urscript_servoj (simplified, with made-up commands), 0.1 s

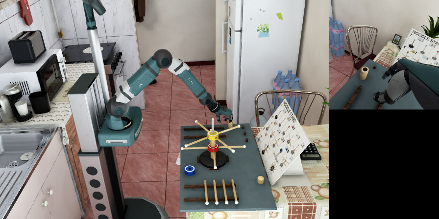R joints -21 44 103 -7 27, 624 251 109, -1 29 -96, 100 0 -1, 28, tips 15 17 125, 15 76 125, 6 44 75. Torso joints 637. Base. Camera 531 -1474 1192, -13 86 -50, 99 11 -8
servoj([-0.3713, 0.7603, 1.8040, -0.1140, 0.4704])
rq_move(182)
set_thumb([0.015, 0.017, 0.125])
set_index([0.015, 0.076, 0.125])
set_middle([0.006, 0.044, 0.075])
set_torso([0.637])
set_base([0.000, 0.000, 0.0000])

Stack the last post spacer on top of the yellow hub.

servoj([-0.3774, 0.8604, 1.7726, -0.2974, 0.7283])
set_base([0.000, 0.000, 0.0003])
